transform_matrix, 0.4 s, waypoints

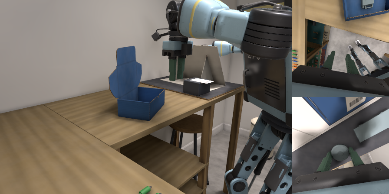R 67 -728 21, 0 0 -100, 34 -94 0, 53. L 462 101 207, 1 1 -100, -75 -66 -2, 34. Base. Camera 636 821 359, -9 -95 -30, -100 9 0
right matrix: 0.941 0.339 0.000 0.067 0.339 -0.941 0.000 -0.728 0.000 0.000 -1.000 0.021; gripper: 0.053
left matrix: 0.659 -0.752 0.014 0.462 -0.752 -0.659 0.007 0.101 0.004 -0.016 -1.000 0.207; gripper: 0.034
base: 0.000 0.000 0.000

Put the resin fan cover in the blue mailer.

right matrix: 0.939 0.343 0.010 0.068 0.343 -0.940 -0.001 -0.726 0.009 0.004 -1.000 0.041; gripper: 0.036
left matrix: 0.659 -0.752 0.015 0.462 -0.752 -0.659 0.008 0.100 0.004 -0.016 -1.000 0.207
